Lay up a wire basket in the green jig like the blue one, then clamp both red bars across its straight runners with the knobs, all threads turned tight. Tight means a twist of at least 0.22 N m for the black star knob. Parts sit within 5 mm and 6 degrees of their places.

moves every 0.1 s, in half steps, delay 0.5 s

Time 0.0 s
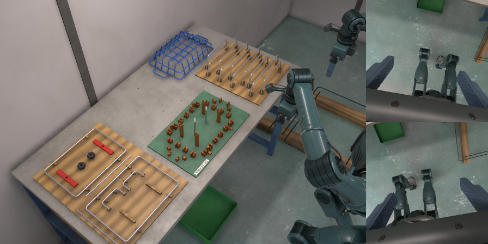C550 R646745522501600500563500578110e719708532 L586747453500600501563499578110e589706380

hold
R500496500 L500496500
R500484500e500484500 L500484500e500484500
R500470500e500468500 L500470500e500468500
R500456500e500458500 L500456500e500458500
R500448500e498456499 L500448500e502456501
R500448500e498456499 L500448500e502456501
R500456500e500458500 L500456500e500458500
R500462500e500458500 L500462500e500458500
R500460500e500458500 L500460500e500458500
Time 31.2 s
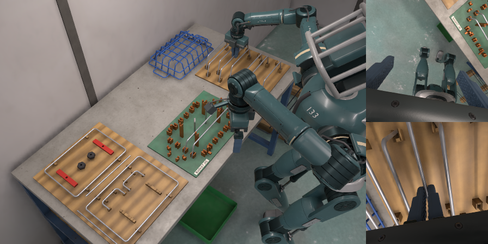C550 R561805615501600500581500441005e631734594 L535718419499600501503499600110e583677363

R501432498
R500414500
R500402500
R494404489
R484412468
R471432443
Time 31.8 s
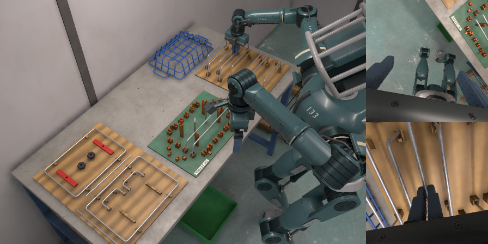C550 R561798615501600500581500441005e632733593 L535718419499600501503499600110e583677363

R460458423500502500500
R456480412
R454494407
R454500407499500502500
R454500407501500503500
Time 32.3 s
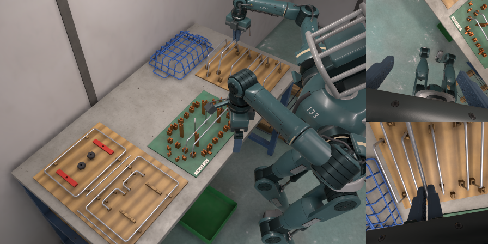C550 R559776612500600501581500441005e631733594 L535718419499600501503499600110e583677363

R452500406
R452500406e435496493 Le501500498
R454500407
R454498407
R454500407
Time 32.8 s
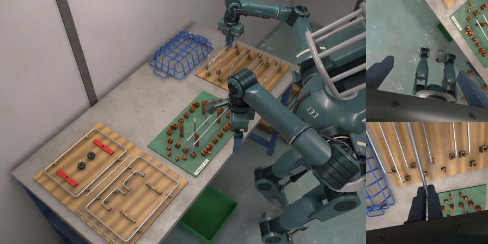C550 R546770586500600501580501440005e618733594 L535718419499600501503499600110e583677363

R454500407501500503500
R454500407
R454500407
R452498408
R452500408499502502500e425492453
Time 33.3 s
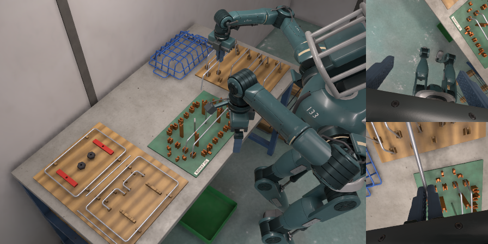C550 R535770564499600502580502440005e602733592 L535718419499600501503499600110e583677363

R454502407e429488448
R456508408
R458524413
R461544421502500501500
R471566443
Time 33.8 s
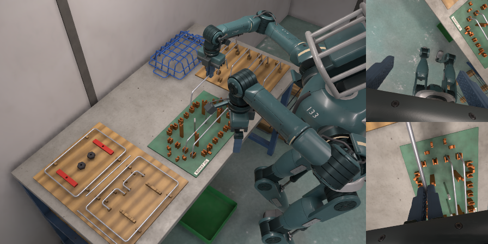C550 R522770539498600502580503440005e581732583 L535718419499600501503499600110e583677363

R485584471499500502500
R496584494
R502570501
R502546501
R500520500
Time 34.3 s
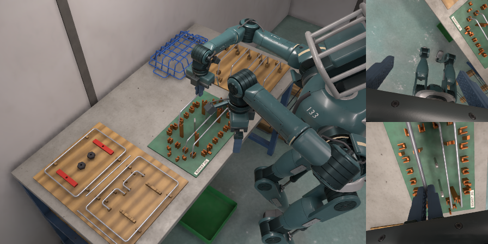C550 R511775515498600503579503439005e563732568 L535718419499600501503499600110e583677363

hold
hold
hold
R502510501
R502522501
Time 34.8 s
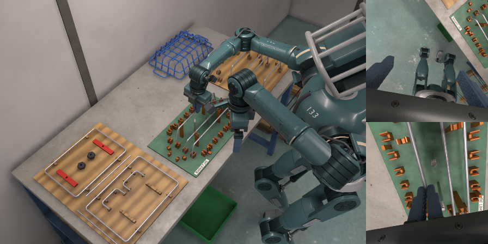C550 R509794511497600502579504439005e561741565 L535718419499600501503499600110e583677363

R500528500
R500526500
R500522500
R500520500
R500516500
R500514500
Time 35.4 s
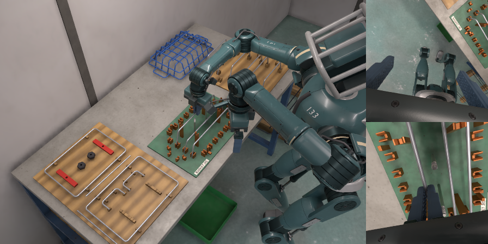C550 R509799511497600502579504439005e561743565 L535718419499600501503499600110e583677363

R500512500
R500510500
R500506500
hold
hold
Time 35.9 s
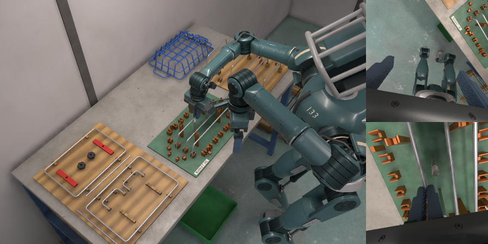C550 R509804511497600502579504439005e561745565 L535718419499600501503499600110e583677363

R500500500500500500516
hold
hold
hold
R500496500
R500476500
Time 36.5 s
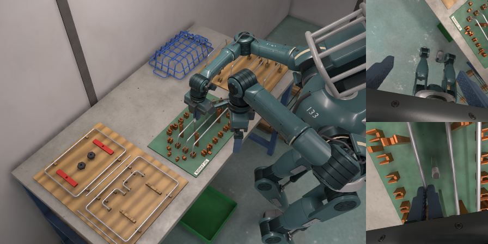C550 R509805511497600502579504439005e561746565 L535718419499600501503499600110e583677363

R501452503
R505430518
R511422534
R519438561
R528462585501500498500
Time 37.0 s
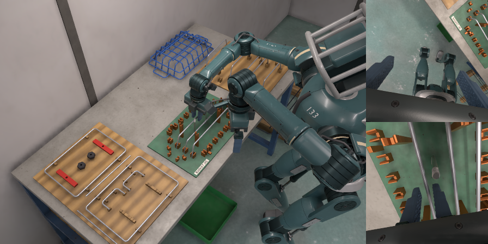C550 R509805511497600502579504439021e561745565 L535718419499600501503499600110e583677363

R533482598
R532492600499498497500
R534498601
R534500601
R534500601e569492538
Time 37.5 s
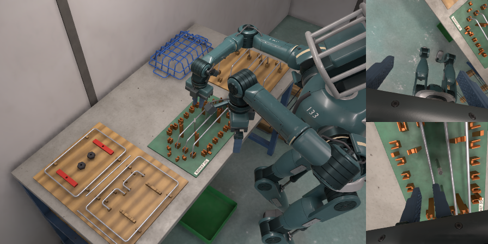C550 R512788521497600503579504439021e569738574 L535718419499600501503499600110e583677363

R531500602e568488533
R531500602
R534500601
R534500601499500497500
R534500601
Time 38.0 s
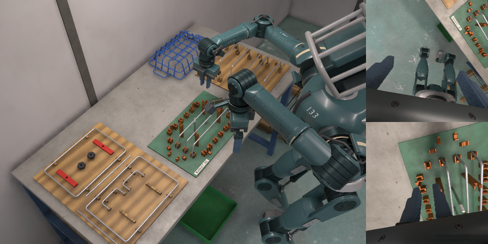C550 R520786545498600502580503440021e584737585 L535718419499600501503499600110e583677363

R532500600
R531500602500498500500
R531500602
R534500601
R534502601501500498500
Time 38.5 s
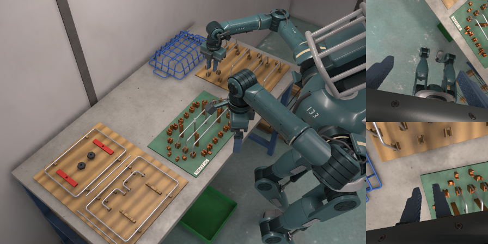C550 R530786575499600501580501440021e605735592 L535718419499600501503499600110e583677363

R532504600
R529512596
R528524589500500500500
R521536564
R513538539
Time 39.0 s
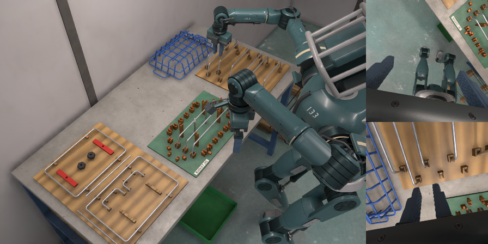C550 R539786602500600501581501441021e614735594 L535718419499600501503499600110e583677363

R506526516
hold
hold
hold
R498514499
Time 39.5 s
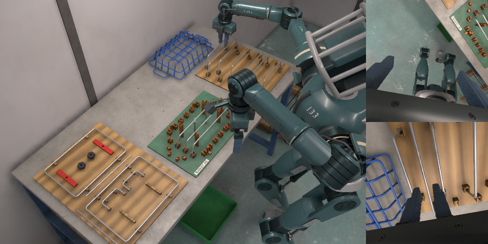C550 R546792624500600500581500441021e614735594 L535718419499600501503499600110e583677363

R496528498
R498534499
R498530499
R500526500
R500522500
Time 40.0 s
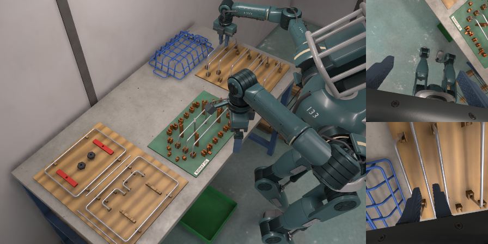C550 R546794625500600501581500441021e614735594 L535718419499600501503499600110e583677363

R500520500
R500516500
R500508500
hold
hold
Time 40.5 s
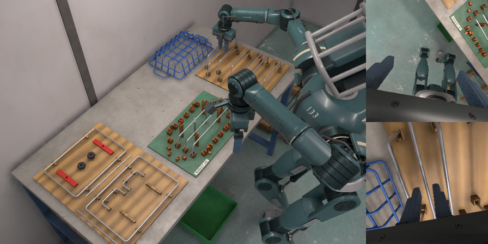C550 R546803625501600501581500441021e613737594 L535718419499600501503499600110e583677363

R500500500498500499479
hold
hold
hold
hold
hold
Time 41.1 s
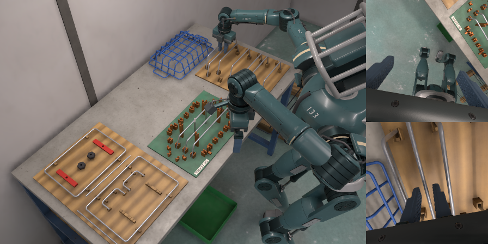C550 R546805625501600501581500441021e613737594 L535718419499600501503499600110e583677363

R500490500
R500472500
R500450500
R500430500
R500414500
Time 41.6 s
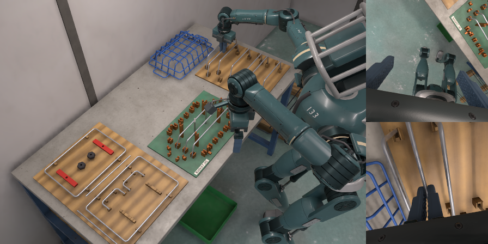C550 R546805625501600500581499441005e612737594 L535718419499600501503499600110e583677363

R500404500
R495404487
R485412465
R474432440502500501500
R466460419
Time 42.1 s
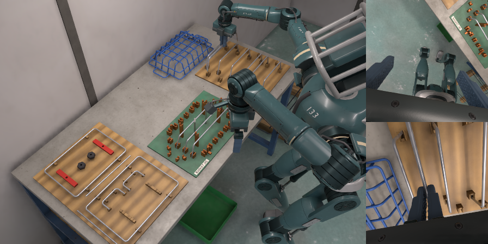C550 R546791625501600500581500441005e614735594 L535718419499600501503499600110e583677363

R461482408e482494496
R459494402e477494496 Le499496497
R460500403500500500500e474496495 Le499500497
R460500403
R460500405
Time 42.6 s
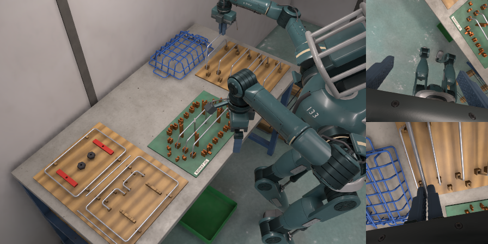C550 R542771616500600501580501441005e612734594 L535718419499600501503499600110e583677363

R459500402499500502500
R459500402
R460500403e446494482 Le500502500
R460500403500502500500
R460498405501502503500
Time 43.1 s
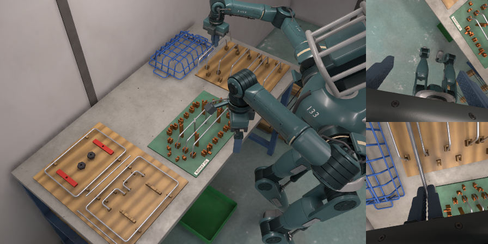C550 R531770590500600502580501441005e605733593 L535718419499600501503499600110e583676363

R460500403
R460500405
R458500404
R458500404
R460504403501500503500
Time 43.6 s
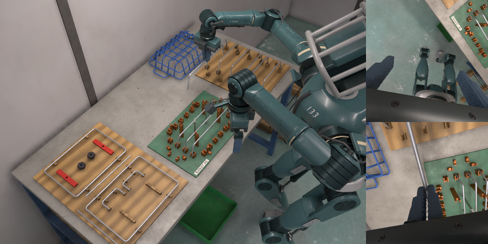C550 R519770562499600502580502440005e588733587 L535718419499600501503499600110e583676363

R460508403e441492447 Le500502500
R462522410
R466540419
R476566441
R487586470502502501500
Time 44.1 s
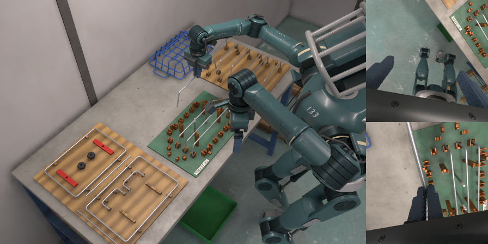C550 R509770538498600502580503440005e573733578 L535718419499600501503499600110e583676363

R497586492
R500570500
R501544503
R500520500
R500504500
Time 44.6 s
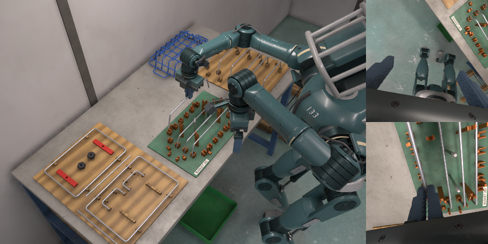C550 R500784518498600503579504439005e559737564 L535718419499600501503499600110e583677363

hold
hold
hold
R500510500
R502522501
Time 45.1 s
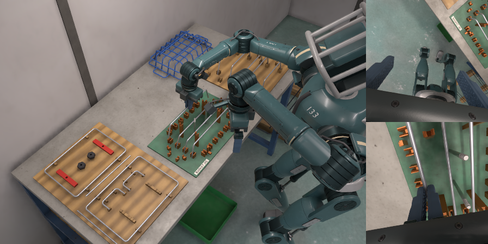C550 R500795517497600503579504439005e560741564 L535718419499600501503499600110e583677363

R503528499
R500526500497498501500
R500522500
R500520500500500500500
R501516498
R500514500
R500512500
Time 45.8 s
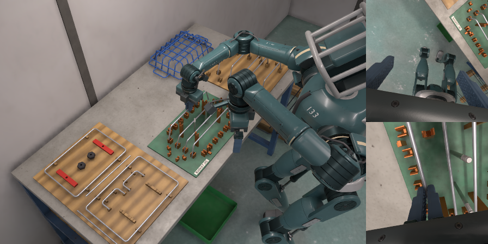C550 R501799518497600503579504439005e560743564 L535718419499600501503499600110e583677363

R500510500
R500506500
hold
hold
R500500500500500500516
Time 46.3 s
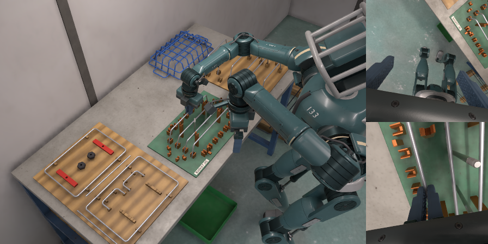C550 R501804517497600502580504440005e560746564 L535718419499600501503499600110e583677363

hold
hold
R500500500
R500496500
R500478500
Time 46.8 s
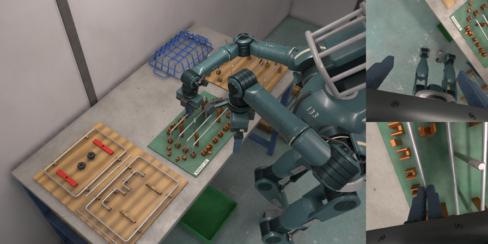C550 R501805517497600502580504440005e560746564 L535718419499600501503499600110e583677363

R502456501
R511434509
R524424520
R544436538
R563458555
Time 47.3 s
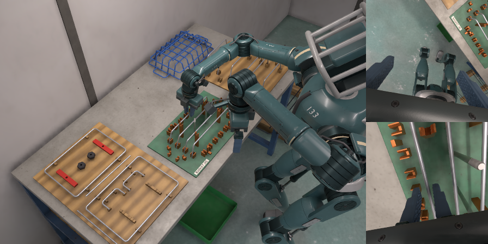C550 R501804517497600502580504440021e560745564 L535718419499600501503499600110e583677363

R574480564499500497500
R576492565
R578500566
R578502566
R580502565499498497500
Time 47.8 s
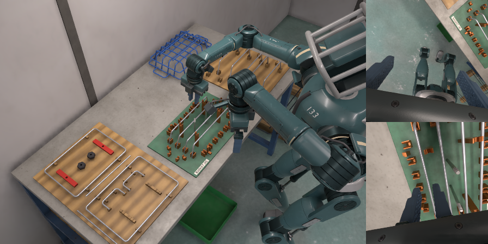C550 R508788523497600503580504440021e564740569 L535718419499600501503499600110e583677363

R579500564
R578500566
R578500566
R579500564
R579500564499500497500
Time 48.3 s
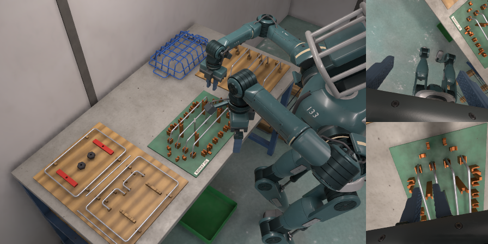C550 R531787543498600502580503440021e591738588 L535718419499600501503499600110e583677363

R579500562
R581500563e608486494
R582500561e606492484
R584500558
R585500554499498497500
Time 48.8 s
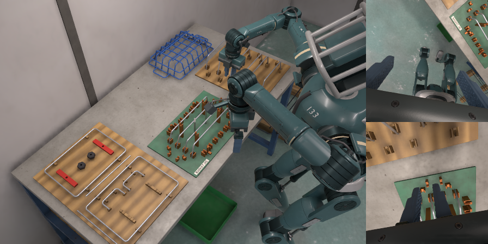C550 R552786560498600501580502440021e619734594 L535718419499600501503499600110e583677363

R588500548
R591502541e598490452
R595502532e595498444
R594508516
R590518505499500497500
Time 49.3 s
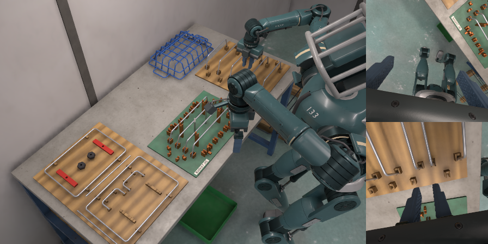C550 R574786576499600501581501441021e649730589 L535718419499600501503499600110e583677363

R565530501
R537534501
R513524499
hold
hold
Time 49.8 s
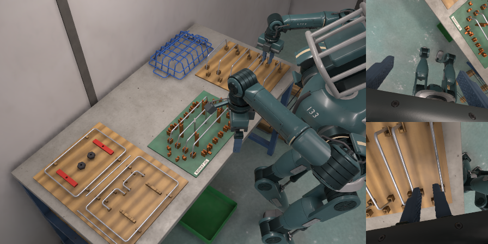C550 R599788583500600500581500441021e674728574 L536718419499600501503499600110e583677363

R499500502
R499502502e502508501
R500514500
R500526500
R499532502
R500530500
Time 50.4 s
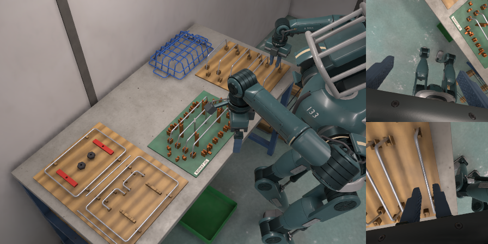C550 R604793583501600500581500441021e677727570 L535718419499600501503499600110e583677363

R500526500
R500522500
R500518500
R500514500
Re500508500
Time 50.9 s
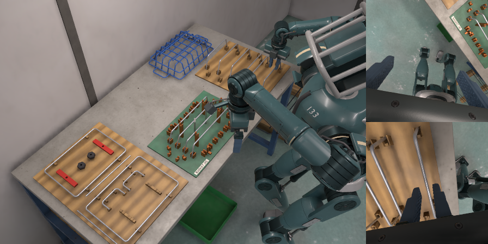C550 R604798583501600500581499441021e676728571 L535718419499600501503499600110e583677363

R500502500
hold
hold
R500500500500500500479
hold
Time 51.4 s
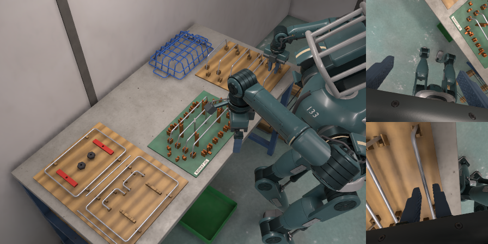C550 R604803583501600500581500441021e675729572 L535718419499600501503499600110e583677363

hold
hold
hold
hold
R500496500
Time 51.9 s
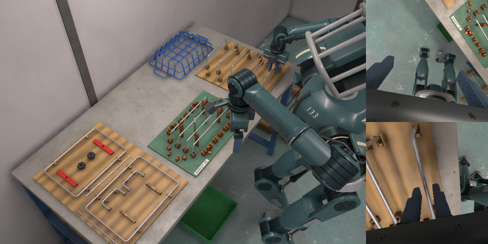C550 R604803583501600500581500441016e675730572 L535718419499600501503499600110e583677363

R500482500
R500462500
R500438500
R500420500e514494489
R500404500e508498493
R496400498500498500500
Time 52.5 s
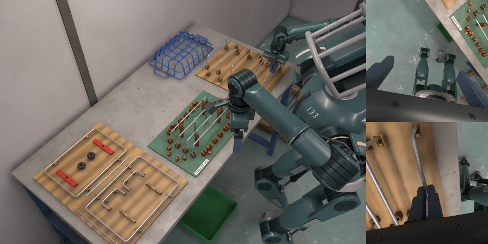C550 R604803583501600500581499441005e675730572 L535718419499600501503499600110e583677363

R479410497500486500500
R458426496500474500500
R436452495500466500500
R422476493499462502500
R418490487501462503500e418508555
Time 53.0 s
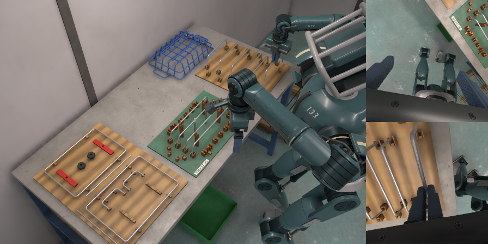C550 R604783583501600501581500441005e677727570 L535718419499600501503499600110e583677363

R419496476501462503500e416512550
R421500466501462503500e417512544
R426500460502462501500
R429500453500462500500
R432500447499464502500
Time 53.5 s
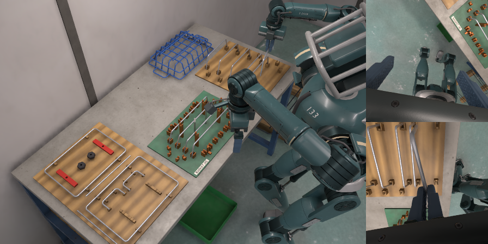C550 R589769581500600501594500465005e661726583 L535718419499600501503499600110e583677363

R436500443499464502500
R439500442499462502500
R439500440499462502500
R440500438499462502500
R441500436499462502500
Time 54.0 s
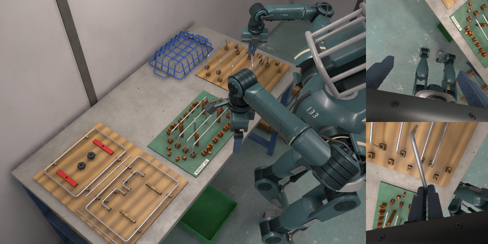C550 R569769571499600501600501500005e638729592 L535718419499600501503499600110e583677363

R443500437499462502500
R443500437499462502500
R443502437499464502500
R443506437499464502500e415510470
R445514438499462502500e423508467
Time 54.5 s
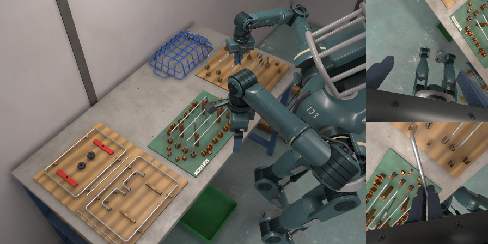C550 R552769555498600500594502535005e612734594 L535718419499600501503499600110e583677363

R449530442499462502500
R456548452499466502500
R472572470499478502500
R488588488
R497582497500498500500
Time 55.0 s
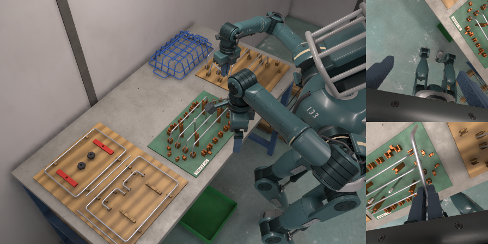C550 R538770540497600498578503562005e593738589 L535718419499600501503499600110e583677363

R500562500
R502534501
hold
hold
hold
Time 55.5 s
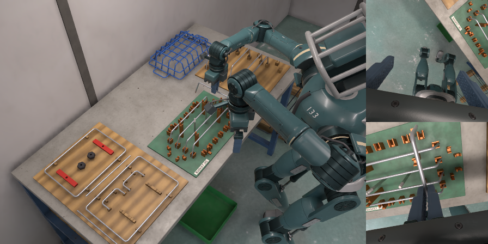C550 R529787529497600497561504579005e583746583 L535718419499600501503499600110e583677363

hold
hold
R499512497
R499524497
R499528497
R500524500
